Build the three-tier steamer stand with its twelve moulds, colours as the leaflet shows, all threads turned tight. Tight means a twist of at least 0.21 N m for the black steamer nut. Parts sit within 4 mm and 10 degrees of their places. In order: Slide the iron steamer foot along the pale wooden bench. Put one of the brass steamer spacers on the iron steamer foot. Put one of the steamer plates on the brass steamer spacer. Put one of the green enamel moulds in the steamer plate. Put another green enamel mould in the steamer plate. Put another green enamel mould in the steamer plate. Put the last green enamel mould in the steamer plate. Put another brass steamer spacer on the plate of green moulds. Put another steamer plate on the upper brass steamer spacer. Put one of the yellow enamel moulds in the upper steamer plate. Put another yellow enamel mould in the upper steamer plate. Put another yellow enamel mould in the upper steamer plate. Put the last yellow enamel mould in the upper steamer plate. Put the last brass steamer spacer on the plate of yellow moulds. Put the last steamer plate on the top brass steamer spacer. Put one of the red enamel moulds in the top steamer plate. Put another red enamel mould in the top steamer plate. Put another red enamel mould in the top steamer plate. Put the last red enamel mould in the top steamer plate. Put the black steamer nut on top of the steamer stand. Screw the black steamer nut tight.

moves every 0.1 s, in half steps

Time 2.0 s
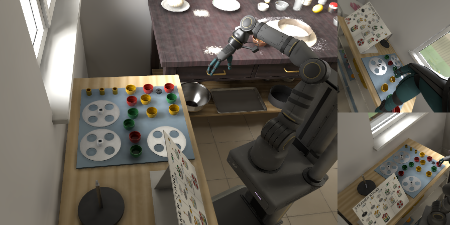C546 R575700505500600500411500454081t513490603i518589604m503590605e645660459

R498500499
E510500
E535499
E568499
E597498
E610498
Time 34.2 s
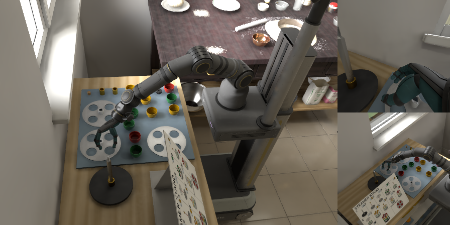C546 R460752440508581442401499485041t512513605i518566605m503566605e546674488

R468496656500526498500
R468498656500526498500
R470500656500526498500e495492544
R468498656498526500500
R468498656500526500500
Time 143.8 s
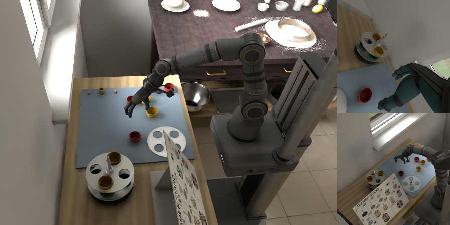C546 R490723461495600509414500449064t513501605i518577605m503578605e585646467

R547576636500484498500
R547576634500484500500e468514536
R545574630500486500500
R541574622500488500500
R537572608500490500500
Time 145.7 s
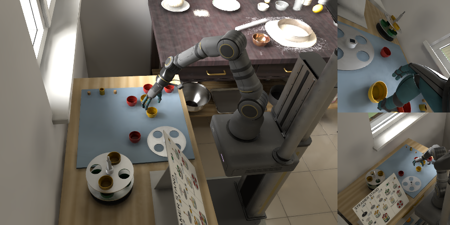C546 R504752501495600507422500438064t513501605i518577605m503578605e573653482

hold
hold
R500514500
R500530502
R500544502
R500550504
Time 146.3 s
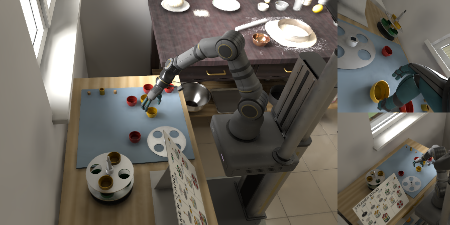C546 R504756501495600507422500438064t513501605i518577605m503578605e571655484

R500548504
R502542504
R502528502
hold
hold
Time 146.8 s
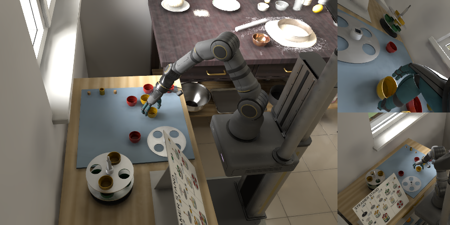C546 R504763502495600507422500438064t513501605i518577605m503578605e568658486

hold
hold
R498502500t500504499i500494500m500494500
Rt500509499i500488500m500489500
R498504500t500511500i500488500m500488500
Rt500502500i500499500m500499500
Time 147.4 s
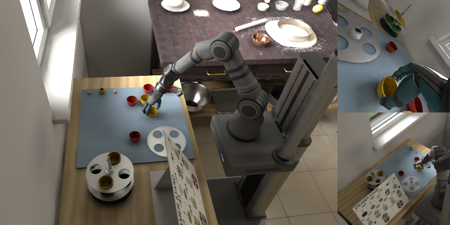C546 R504764501495600507422500438048t513508604i518568605m503568605e568658487

R500504500t500506500i500498500m501500500
Rt500511500i500495500m500499500
Rt501514499i500491499m500496499
R500496500
R498472498t501514498i499489498m500494499
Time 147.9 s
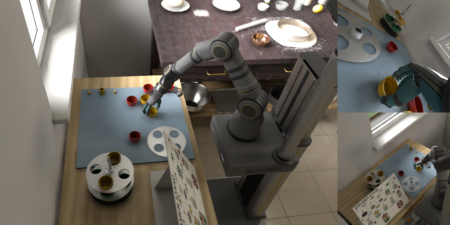C546 R504764501495600507422500438045t513510605i518568605m503568605e568658487

R496444494i499490499
R488412480
R478392460
R466384436
R455386418
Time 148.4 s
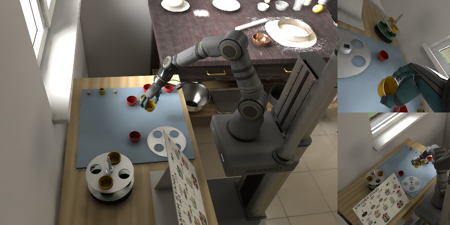C546 R501747495495600508422500438045t513510604i518567605m503568605e574652480

R447398400
R439410388
R433426378
R431442372
R429460366
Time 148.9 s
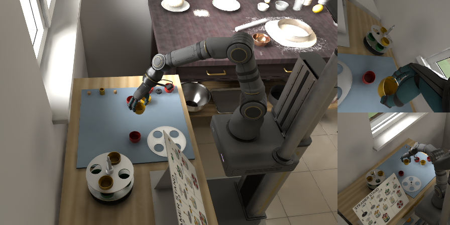C546 R489731474495600508422501438045t513510604i518567605m503568605e578649472

R427476362
R425488361
R425496361
R425498361
R425500361
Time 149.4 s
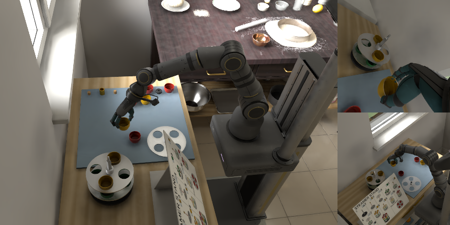C546 R476729451495600508422501438045t513510604i518567605m503568605e570653464

R425500361
R425502361
R429502364
R433502372
R439506386
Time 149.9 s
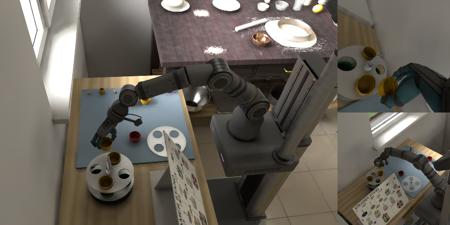C546 R461730422495600508422501438045t513510604i518567605m503568605e558664453

R447510402500500500500
R460522426
R472528448
R484526470
hold
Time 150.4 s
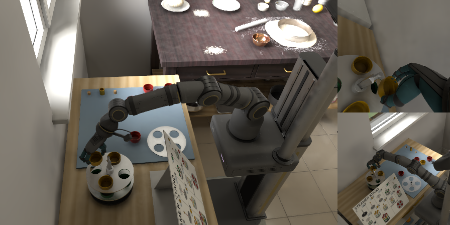C546 R454734410496600508422502438045t513510604i518567605m503568605e550677445

hold
hold
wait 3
R500498504
hold
hold
